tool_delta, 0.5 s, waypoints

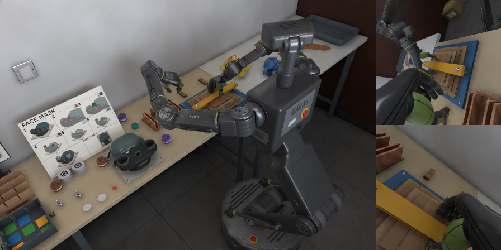R 86 1058 1375, -6 100 -6, -69 0 73, 56, tips 15 12 124, 21 82 125, 4 82 125, -13 83 122, -27 84 109. L -139 952 1284, -3 93 36, -100 0 -9, 26, tips 15 -26 124, 21 -68 125, 4 -67 125, -13 -68 122, -28 -70 110. Base. Camera 1128, -5 69 73, 100 7 0

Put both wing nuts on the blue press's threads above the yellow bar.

R507489430500500500501t500499501i500500500m500500500r500500500l500500500 L500500500t500500500i500501500m500500500r500500500l500500500
